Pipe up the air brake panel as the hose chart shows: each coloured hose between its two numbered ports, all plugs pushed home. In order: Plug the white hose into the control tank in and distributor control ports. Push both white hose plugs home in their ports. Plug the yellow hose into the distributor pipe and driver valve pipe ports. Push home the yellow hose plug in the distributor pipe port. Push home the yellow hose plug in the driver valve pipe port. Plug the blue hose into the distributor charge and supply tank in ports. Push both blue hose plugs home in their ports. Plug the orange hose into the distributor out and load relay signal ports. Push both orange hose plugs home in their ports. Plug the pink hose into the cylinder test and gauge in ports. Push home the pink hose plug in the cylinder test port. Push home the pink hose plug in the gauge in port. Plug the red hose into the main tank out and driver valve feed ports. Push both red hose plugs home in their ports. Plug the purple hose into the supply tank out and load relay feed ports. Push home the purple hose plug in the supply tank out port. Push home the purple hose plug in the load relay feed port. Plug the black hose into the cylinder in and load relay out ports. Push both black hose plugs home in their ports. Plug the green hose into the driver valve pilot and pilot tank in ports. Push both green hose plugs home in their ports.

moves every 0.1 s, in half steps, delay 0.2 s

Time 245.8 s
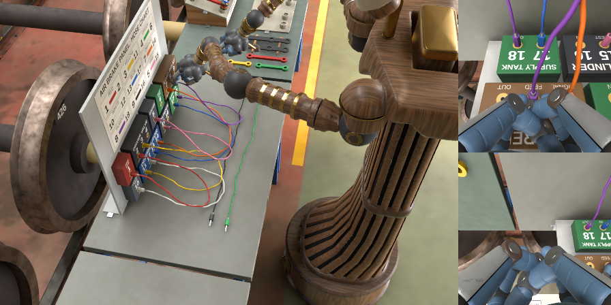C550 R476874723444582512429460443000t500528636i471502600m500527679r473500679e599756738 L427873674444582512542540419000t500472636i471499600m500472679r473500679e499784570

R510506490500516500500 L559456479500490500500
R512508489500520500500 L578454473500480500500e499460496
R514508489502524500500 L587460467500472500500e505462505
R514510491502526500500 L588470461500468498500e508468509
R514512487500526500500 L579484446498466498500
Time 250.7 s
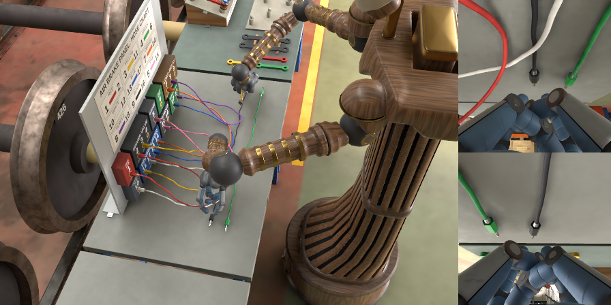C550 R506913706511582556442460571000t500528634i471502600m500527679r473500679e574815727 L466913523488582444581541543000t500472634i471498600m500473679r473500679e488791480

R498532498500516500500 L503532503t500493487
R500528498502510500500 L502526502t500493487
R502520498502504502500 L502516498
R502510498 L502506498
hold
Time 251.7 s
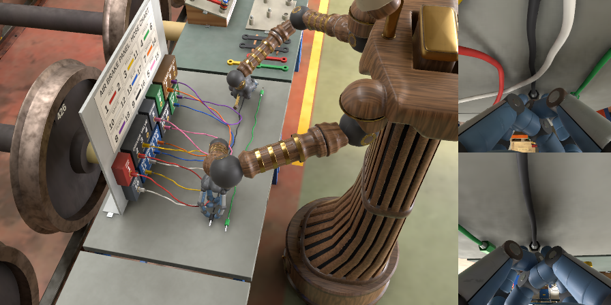C550 R505922706519582555452459577000t500528634i471502600m500527679r473500679e571823722 L467922524488582444581540542000t500472635i470498600m500473679r473500679e488798483

Lm500515492r515500492
Lm497514492r514497492
Lm494514492r514494492
Lr512493493
Lm492512493
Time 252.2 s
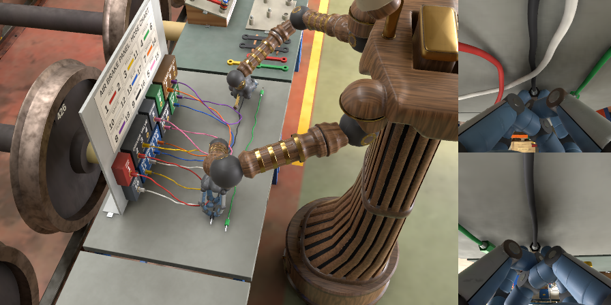C550 R505922706519582555452459577000t500528635i471502600m500527679r473500679e571823722 L467921524488582444581540542000t500472634i471498600m504483675r484504675e488798483

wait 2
Rm500493500r507500500
Rm500485493r515500493
Rm500485493r515500493
Rm499485492r515501492
Rm495486492r514504492
Rm493486491r514506491
Rm492487492r513507492
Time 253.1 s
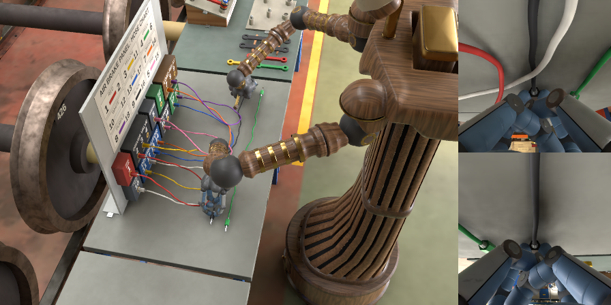C550 R505921707519581555452459577000t500528636i471501600m504518676r482497676e571823723 L467921524488582444581540542000t500472634i471498601m504483675r484504675e488798483

Rm492488493r512507493
hold
hold
R505478497504500499500e490486500 L508478498496500501500e496484509
R511452496508500498500e489474504 L512452498492500502500e492468512
R522426495512500498500e482446510 L520426496489500504500e490456512
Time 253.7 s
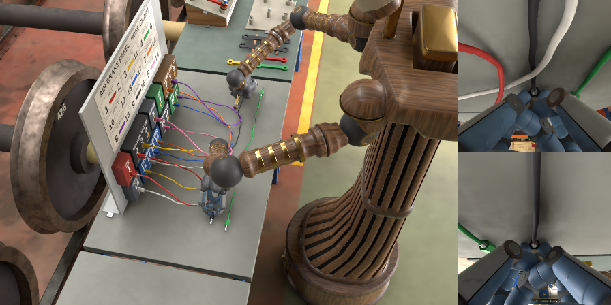C550 R505921706519581555452459577000t500528635i471502600m504516675r483496675e571823722 L467921524488582443581540542000t500472636i470498600m504483675r484504675e488798483

R532410497514500497500e464402514 L532410497484500503500e494452518
R545404501516500497500e459374511 L545406501484502503500e490452519
R560410506513500495500e478384511 L558414504486502501500e494458520
R578428510509498494500e503400516 L575430507490502500500e496468521
R591444515505496495500e520410518 L587444514492502500500e495482524
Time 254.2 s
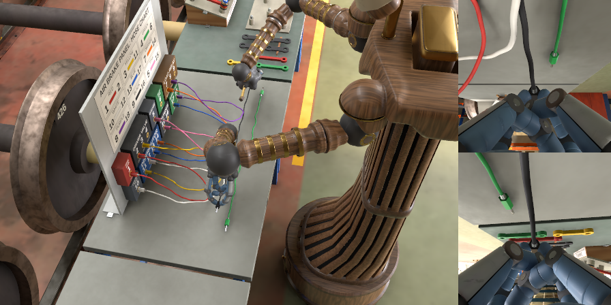C550 R514899707519574565450450571000t500528634i471502601m504516675r483496675e565801726 L476899524485574435581548535000t500472634i471498601m504484674r485504674e486785486

R584442521501492496500e540420524 L582444528495508497500e495484532
R562436522499486494500e550428524 L564438540497514495500e492458549
R519428521498480492500e535428511 L522428546499520494500e494422560
R477424515496476493500e514428497 L482426551498524492500e501422545
R447428503496472493500 L459430556500524492500e505438532
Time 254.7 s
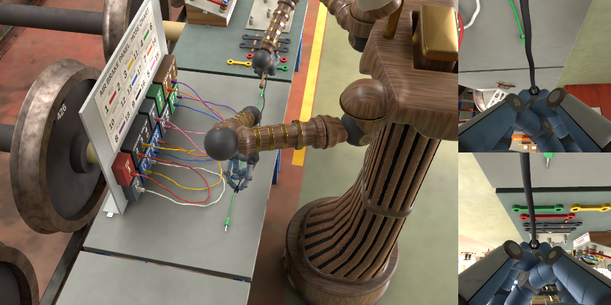C550 R533882712514571569441451564000t500528635i471502600m504516675r484496675e574776733 L495881531479572434584548525000t500472634i471498601m504484674r485504674e485775493

R437438493494468493500 L456442561502526491500e505450525
R439450482495464495500e501462494 L460454564503528493500
R448462478493464495500e506482499 L469464564503528495500
R453472473493464495500 L477472566505528495500
R455478471493464497500 L482478567505528495500
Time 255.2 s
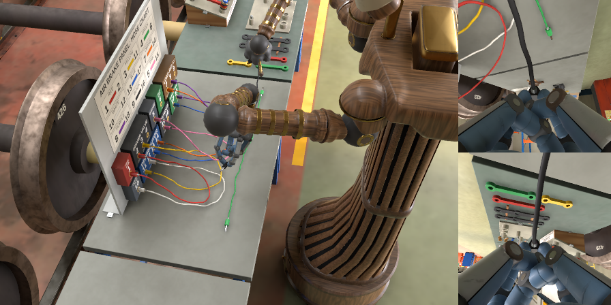C550 R517865711498574567421458545000t500528634i471502601m504516675r484496675e577759731 L483865548468574441591541503000t500472635i470498601m504484674r485504674e486758503

R454480467491464498500 L481484565505528497500
R456486464491464498500 L483488563505528497500
R460488466491466498500e502486498 L485490565505528495500e502494526
R467490468492470500500e503488497 L488492570507528494500e502494528
R482494481496482501500 L486494579509532494500e498512521
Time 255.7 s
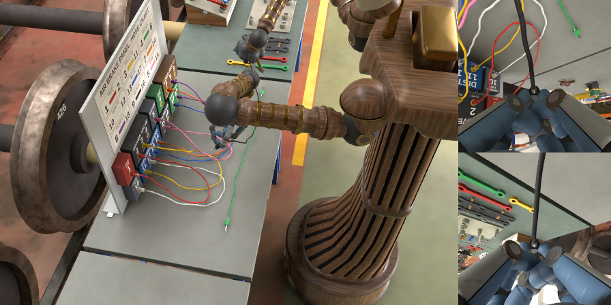C550 R503861702480580557409464518000t500528635i471502600m504516675r484496675e578754731 L477861568458578454591537480000t500472634i471498601m504484674r485504674e486755510

R494498491498492500500 L485494585509534494500e496522517
R489496488496490499500 L485494581507532494500
R479496478494480499500 L485496575507532494500
R467494470493472497500 L486500570507530496500
R460494466491466498500 L486502566507528496500e498512519
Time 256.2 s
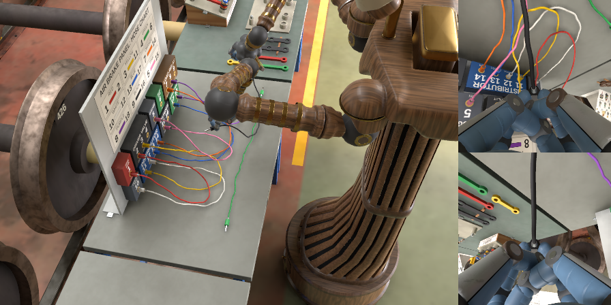C550 R497860698472582549406465504000t500528634i471502601m504516675r483496675e579752730 L473859592452584472583533455000t500472635i470498600m504484674r485504674e486757518

R454494465491464498500 L481508565507528494500e498514519
R452496465491464498500 L480516568507528494500e498518521
R446498467491464498500 L474526569507528494500e497530523
R442498469491464498500 L470534570507528496500e496536521
R440500476491466498500 L464550569507526496500e497546525
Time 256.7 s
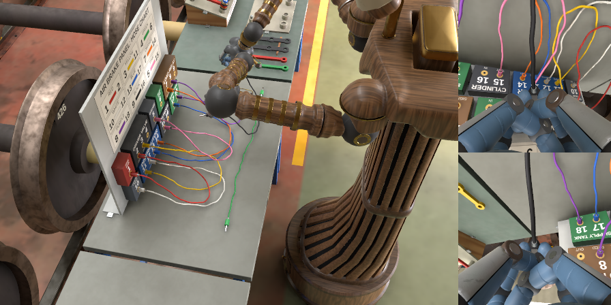C550 R484859688461586532408468476000t500528635i471502600m504516675r483496675e579751730 L467862613452587490570531436000t500472634i471498601m504484674r485504674e486760524

R437502483494470499500 L460564564505524497500e497560533
R439506491496476499500 L457572556504522499500e498562531
R442510496498480498500 L453580547504518499500e501566533
R440514498498484500500 L449582539504514499500e503570532
R435516504498488502500 L442578537504512499500e507566531
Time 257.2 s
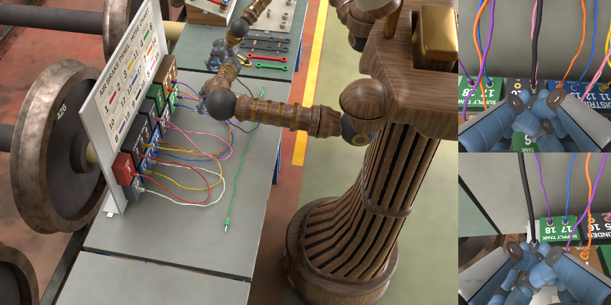C550 R466861683457589516417468453000t500528634i471502601m504516675r483496675e574753728 L456879632454589503555531422000t500472635i470498600m504484674r485504674e485773533

R432524506498490500500 L435576532504510501500e509568535
R428528509500492500500 L431570529502508502500e514566538
R432530508500494502500 L433558522502506502500e516560536
R439528509 L442544514502504502500e515550534
R457520507 L457528507
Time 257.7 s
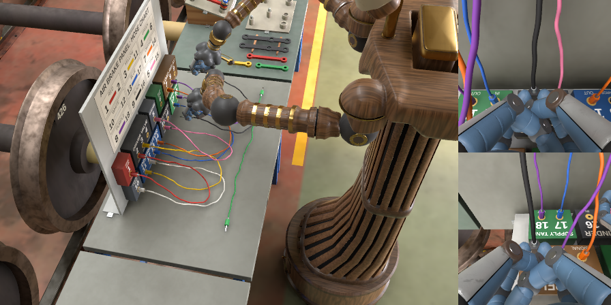C550 R447868685456589510423468445000t500528635i471502600m504516675r484496675e563761724 L438900643456589508548531418000t500472634i471498601m504484674r485504674e487790543

R472514504500500502500 L470516502
R488506501 L485506499
hold
hold
L501498496
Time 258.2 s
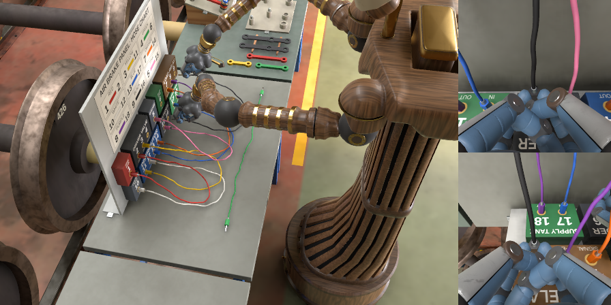C550 R437873687455589509424468444000t500528634i471502601m504516675r483496675e556768721 L428907645456589509547531417000t500472635i471498600m504484674r485504674e490798549

hold
hold
hold
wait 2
R498498498501500504500 L497498497500502502500
R493500497502502510500 L491498498500506502500
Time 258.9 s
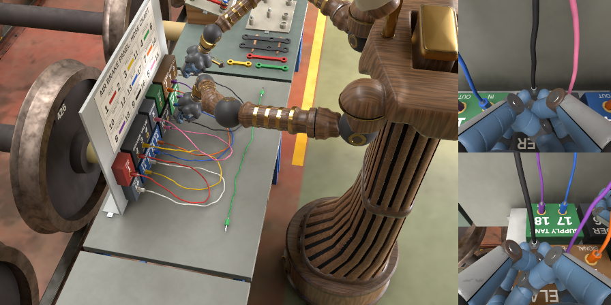C550 R437873687455589509424467444000t500528635i471502600m504516675r483496675e556768721 L428907645455589509547532417000t500472635i470498600m504484674r485504674e490798548

R493500497502502512500e496512499 L491498498502506502500
R495500497502502512500 L494498499502504502500
R496498499502500512500 L496498499500504502500
R498500498502500508500 L496496499500504502500
R496498499 L494496499
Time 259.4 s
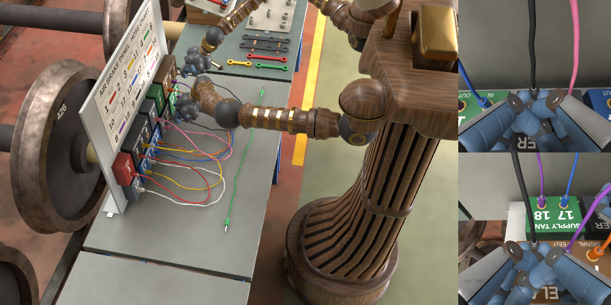C550 R435873687448584512426462445000t500528634i471502600m504516675r483496675e557769722 L426907645455588512543533416000t500472634i471498601m504484674r485504674e490799548

R491496498502500502500 L492498500
R489496498 L492498500
R488498501 L490498500
R486496503 L488498501
R486496501e483502487 L486498501
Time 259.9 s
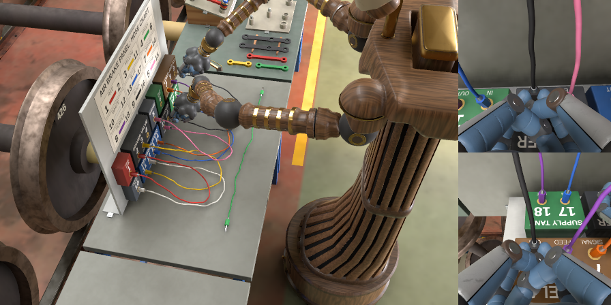C550 R432873688445583513427461444000t500528635i471502600m504516675r484496675e556771722 L423906646454588512541533415000t500472635i471498600m504484674r485504674e490800548

R486498501 L485496499
R484496501 L483496497
R486496503 L485496497e508506519
R490496502 L489496496
R494496501 L489494498
